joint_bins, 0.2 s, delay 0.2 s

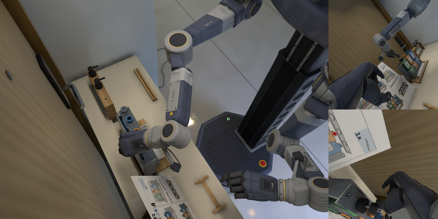R joints -13 83 -88 40 34 -91 45, 648 -21 217, -3 -59 -81, 100 -5 0, 18, tips 17 25 124, 15 73 125, 7 44 74, -10 40 66, -22 39 60. L joints 21 17 27 113 68 -103 -54, 439 264 251, 44 -37 -82, -62 53 -58, 26, tips 15 -18 125, 15 -76 125, 6 -43 74, -10 -40 66, -21 -39 60. Torso joints 628. Base. Camera 707 345 1058, -23 -44 -87, -87 49 -1

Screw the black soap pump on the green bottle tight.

130 127 129 139 127 120 133 59 128 127 128 128 128 128 128 128 128 128 128 128 128 128 128 128 128 128 128 128 128 128 70 128 128 128 128 128 128 128 128 128 128 128 128 128 128 128 128 128 128 128
